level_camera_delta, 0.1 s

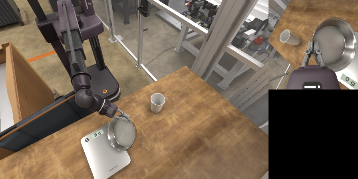R -40 569 254, 81 55 -19, -42 32 -85, 3. Camera 1559, -1 81 58, 100 1 0

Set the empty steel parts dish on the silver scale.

R485514487487500514497
